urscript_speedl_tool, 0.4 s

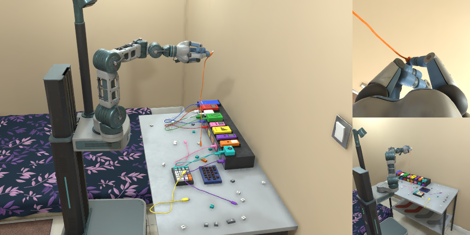R 164 543 1743, 99 9 12, 9 -100 1, 0, tips 0 21 128, 8 0 154, 0 -19 95, -9 0 154. Base. Camera 1115, 1 46 89, 100 -2 0

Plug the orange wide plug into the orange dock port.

speedl(in_tool([-0.010, -0.077, -0.014, 0.20, -0.02, -0.01]), a=5)
rq_move(255)
set_thumb([0.000, 0.000, 0.000])
set_index([0.000, 0.000, 0.000])
set_middle([0.000, 0.000, 0.000])
set_ring([0.000, 0.000, 0.000])
set_base([0.000, 0.000, 0.000])
